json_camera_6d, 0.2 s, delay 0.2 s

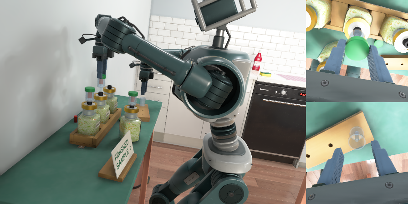R -51 -59 1376, -11 94 31, 15 -30 94, 46. L -216 -116 1049, -11 94 31, 14 -29 95, 37. Base. Camera 485, 11 -94 -31
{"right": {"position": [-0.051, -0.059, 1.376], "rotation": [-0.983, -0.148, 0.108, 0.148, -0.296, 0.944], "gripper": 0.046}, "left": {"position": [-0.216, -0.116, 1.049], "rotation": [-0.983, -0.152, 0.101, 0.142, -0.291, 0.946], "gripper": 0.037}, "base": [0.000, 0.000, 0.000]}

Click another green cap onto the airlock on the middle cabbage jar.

{"right": {"position": [-0.051, -0.058, 1.376], "rotation": [-0.983, -0.148, 0.108, 0.148, -0.296, 0.944], "gripper": 0.046}, "left": {"position": [-0.214, -0.129, 1.045], "rotation": [-0.983, -0.152, 0.101, 0.142, -0.290, 0.946], "gripper": 0.027}, "base": [0.000, 0.000, 0.000]}
